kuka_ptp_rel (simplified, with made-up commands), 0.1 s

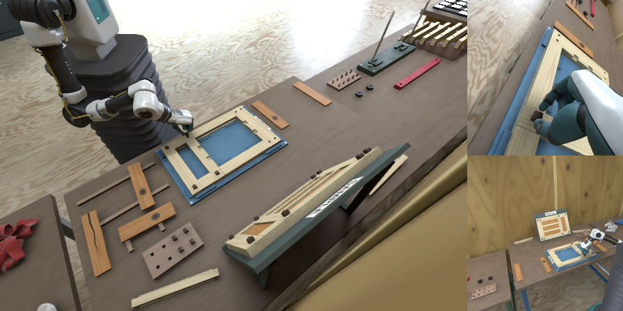R joints -8 13 122 34 -82 -31, 368 -205 886, 0 0 -100, 75 66 0, 5, tips 14 33 124, 17 60 124, 6 45 62, -10 43 56, -22 41 51. Torso joints 437. Base. Camera 718 -814 1560, -16 60 -79, 98 18 -6

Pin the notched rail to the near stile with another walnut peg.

GRIP(5.7)
SET_thumb({thumb_x 0.3, thumb_y -1.4, thumb_z 0.6})
SET_index({index_x -1.0, index_y 0.4, index_z 0.5})
SET_middle({middle_x 0.0, middle_y -0.5, middle_z 3.0})
SET_ring({ring_x 0.0, ring_y -1.1, ring_z 3.1})
SET_little({little_x -0.1, little_y -0.7, little_z 2.8})
